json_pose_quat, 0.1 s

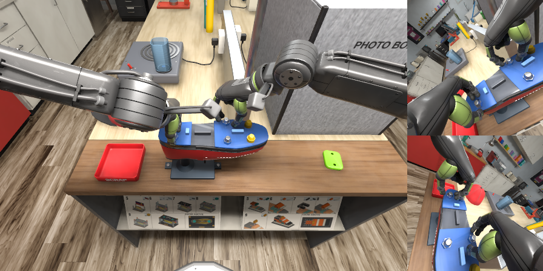R 476 -64 1010, 2 3 -100, 59 81 4, 28, tips 15 25 124, 24 68 126, 6 68 125, -10 41 62, -21 40 56. L 423 74 1010, 2 0 -100, -100 -1 -2, 27, tips 15 -26 124, 24 -67 126, 6 -68 125, -10 -40 62, -22 -40 56. Base. Head 0 50. Camera 99 -1 1392, 64 0 -77, 0 -100 0
{"right": {"position": [0.476, -0.064, 1.010], "rotation": [0.006, 0.312, 0.950, 0.017], "gripper": 0.028, "thumb": [0.015, 0.025, 0.124], "index": [0.024, 0.068, 0.126], "middle": [0.006, 0.068, 0.125], "ring": [-0.010, 0.041, 0.062], "little": [-0.021, 0.040, 0.056]}, "left": {"position": [0.423, 0.074, 1.010], "rotation": [0.008, -0.709, 0.705, -0.008], "gripper": 0.027, "thumb": [0.015, -0.026, 0.124], "index": [0.024, -0.067, 0.126], "middle": [0.006, -0.068, 0.125], "ring": [-0.010, -0.040, 0.062], "little": [-0.022, -0.040, 0.056]}, "base": [0.000, 0.000, 0.000], "head": [-0.001, 0.872]}

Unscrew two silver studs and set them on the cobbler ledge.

{"right": {"position": [0.476, -0.063, 1.009], "rotation": [0.009, 0.480, 0.877, 0.016], "ring": [-0.010, 0.042, 0.064], "little": [-0.020, 0.039, 0.059]}, "left": {"position": [0.423, 0.074, 1.009], "rotation": [0.003, -0.568, 0.823, -0.012], "gripper": 0.028, "index": [0.024, -0.068, 0.125], "middle": [0.006, -0.068, 0.126], "ring": [-0.010, -0.040, 0.064], "little": [-0.022, -0.040, 0.057]}}
